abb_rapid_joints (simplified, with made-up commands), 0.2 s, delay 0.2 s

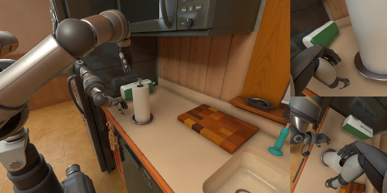R joints 130 19 -110 71 -57 85 157, 583 -70 1264, -12 -46 -88, 33 82 -47, 66, tips 12 0 104, 18 79 105, 3 79 105, -11 79 102, -23 80 90. L joints 96 17 -115 105 -144 91 -32, 579 17 975, 37 -13 -92, -72 -67 -19, 46, tips 12 -10 104, 18 -68 106, 3 -69 105, -10 -69 102, -23 -71 91. Torso joints 281. Camera 294 -716 1440, 47 77 -43, 84 -54 -6
T_ROB_R: MoveAbsJ [130.1,19.3,-110.2,70.9,-57.1,84.5,156.9], v10, fine, tool0;
T_ROB_R: g_MoveTo 66.0;
T_ROB_R: Set_thumb [12.2,0.2,104.3];
T_ROB_R: Set_index [17.9,78.5,105.5];
T_ROB_R: Set_middle [3.4,79.1,105.4];
T_ROB_R: Set_ring [-11.0,79.2,102.1];
T_ROB_R: Set_little [-23.3,79.7,90.0];
T_ROB_L: MoveAbsJ [95.9,16.5,-115.0,105.2,-143.6,91.4,-31.6], v10, fine, tool0;
T_ROB_L: g_MoveTo 46.4;
T_ROB_L: Set_thumb [12.0,-9.6,104.4];
T_ROB_L: Set_index [17.6,-68.5,105.6];
T_ROB_L: Set_middle [3.4,-68.6,105.5];
T_ROB_L: Set_ring [-10.4,-68.7,102.2];
T_ROB_L: Set_little [-22.6,-70.5,91.4];
Set_torso [281.2];

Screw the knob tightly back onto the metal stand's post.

T_ROB_R: MoveAbsJ [130.9,20.5,-110.0,73.2,-56.3,84.8,156.4], v50, fine, tool0;
T_ROB_R: g_MoveTo 65.8;
T_ROB_R: Set_thumb [12.3,0.3,104.3];
T_ROB_R: Set_middle [3.4,78.9,105.4];
T_ROB_R: Set_ring [-10.9,79.4,102.1];
T_ROB_R: Set_little [-22.9,79.4,89.9];
T_ROB_L: MoveAbsJ [95.8,16.6,-115.1,106.3,-143.6,92.1,-31.0], v30, fine, tool0;
T_ROB_L: g_MoveTo 46.7;
T_ROB_L: Set_thumb [12.2,-9.9,104.5];
T_ROB_L: Set_middle [3.5,-68.1,105.0];
T_ROB_L: Set_ring [-10.4,-68.5,102.1];
T_ROB_L: Set_little [-23.1,-71.0,91.9];
Set_torso [282.3];
